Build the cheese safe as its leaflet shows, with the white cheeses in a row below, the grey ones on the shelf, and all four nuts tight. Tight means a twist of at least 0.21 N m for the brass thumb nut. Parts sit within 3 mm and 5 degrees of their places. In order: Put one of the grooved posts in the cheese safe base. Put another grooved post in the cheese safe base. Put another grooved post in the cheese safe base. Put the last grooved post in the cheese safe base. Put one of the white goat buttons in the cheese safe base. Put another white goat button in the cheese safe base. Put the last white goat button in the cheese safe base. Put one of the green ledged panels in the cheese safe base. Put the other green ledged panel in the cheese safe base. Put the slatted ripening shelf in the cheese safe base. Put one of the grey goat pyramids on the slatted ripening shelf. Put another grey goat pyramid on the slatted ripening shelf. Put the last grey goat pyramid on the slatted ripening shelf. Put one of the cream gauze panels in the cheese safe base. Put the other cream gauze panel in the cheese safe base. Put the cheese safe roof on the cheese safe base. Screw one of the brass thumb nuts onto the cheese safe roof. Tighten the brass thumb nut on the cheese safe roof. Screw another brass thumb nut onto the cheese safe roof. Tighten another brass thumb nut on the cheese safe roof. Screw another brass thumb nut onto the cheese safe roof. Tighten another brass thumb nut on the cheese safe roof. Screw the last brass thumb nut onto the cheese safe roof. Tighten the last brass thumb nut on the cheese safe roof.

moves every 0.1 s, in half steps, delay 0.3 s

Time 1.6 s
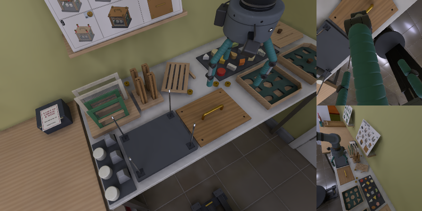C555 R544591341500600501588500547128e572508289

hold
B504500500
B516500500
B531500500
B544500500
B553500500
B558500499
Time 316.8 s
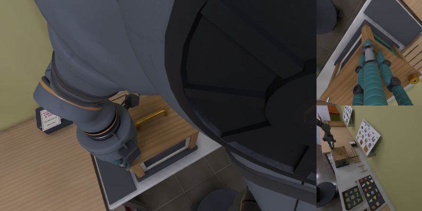C555 R469613289500600500404500471026e511504265

R499502498500604500500e496508486
R499502498500606500500
R499502498500606500500
R499502498500608500500
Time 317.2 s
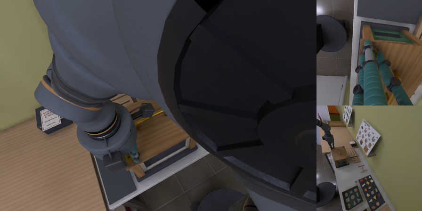C555 R469613289500600500404500529026e511504265

R499502498500608500500
R499502498500606500500
R499502498500606500500
R499502498499606498500
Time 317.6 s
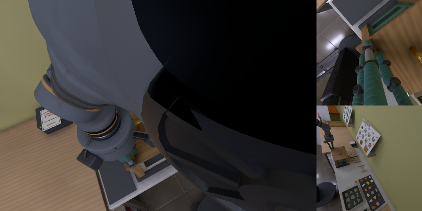C555 R469613289500600500453500588026e511505262

R499502498499606498500
R499502498500606500500
R499502498500606500500e500510488
R499502498499606498500
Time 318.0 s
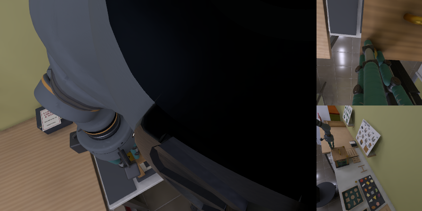C555 R469613289500600500530500595026e510506261

R501502497502604499500
R501502497502604499500
R501502497499604498500
R501502497499604498500
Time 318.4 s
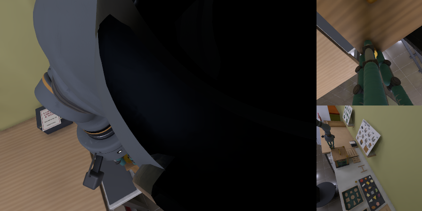C555 R469613289499600500589500546026e510508260

R501502497502606499500
R499502496500606500500
R499502496499606498500
R498502497499606498500
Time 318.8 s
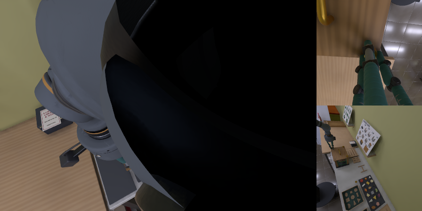C555 R469613289500600500595500470026e510508259

R498502497500606500500e500512493
R498502497502608499500
R498502497501608497500
R498502497499606498500
